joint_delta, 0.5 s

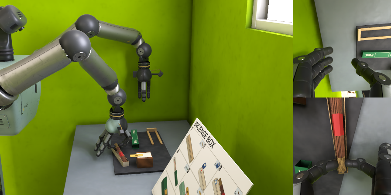R joints 123 2 -129 104 -40 26 -11, 472 27 34, -4 9 -100, -92 -38 1, 10, tips 0 -16 128, 23 85 143, 0 12 129, -23 83 143. L joints 131 -16 129 87 66 40 -67, 583 342 171, 0 0 -100, 0 -100 0, 39, tips 0 29 145, 23 -28 147, 0 -28 147, -23 -28 147. Torso joints 592. Base. Camera 613 -1276 637, -1 96 -28, 100 1 0

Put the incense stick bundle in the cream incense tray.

R498499500499500498501499t500499501i500501500m500500500r500500500 Lt500500500i500500500m500500500r500500500
